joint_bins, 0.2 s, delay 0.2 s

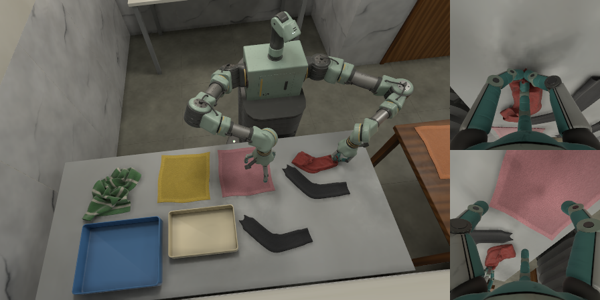R joints 118 28 -115 109 -95 85 43, 453 -113 919, 0 0 -100, -100 -8 0, 129, tips 0 -73 147, 63 36 147, -63 36 147. L joints 88 64 -94 120 -119 95 62, 412 289 816, 1 -12 -99, 82 57 -6, 2, tips 0 6 147, 8 -6 147, -9 -6 146. Torso joints 262. Base. Camera 956 -269 2029, -48 0 -88, 9 99 -5

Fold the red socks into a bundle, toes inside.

128 128 128 128 128 128 128 233 128 128 128 128 128 128 128 128 128 136 123 127 129 127 139 127 61 128 128 128 128 128 128 128 128 128 128 128 128 128
